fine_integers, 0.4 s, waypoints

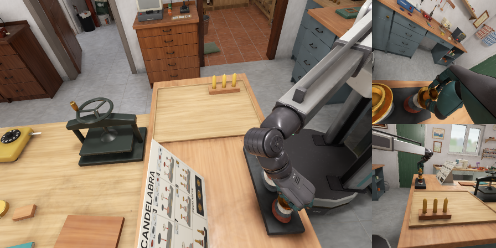R 444 634 941, 0 0 -100, -89 46 0, 19, tips 15 27 121, 25 62 123, 5 61 120, -8 30 73, -17 31 64. Base. Camera 649 913 1532, 17 -67 -72, -98 -15 -9
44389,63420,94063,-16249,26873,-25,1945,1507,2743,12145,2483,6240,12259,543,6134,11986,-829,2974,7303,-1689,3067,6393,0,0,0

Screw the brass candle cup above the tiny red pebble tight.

44230,63499,94123,-11663,29135,39,445,1843,5414,11064,2155,4851,11869,579,5613,11839,-821,2816,6684,-1561,3052,5864,-24,19,4
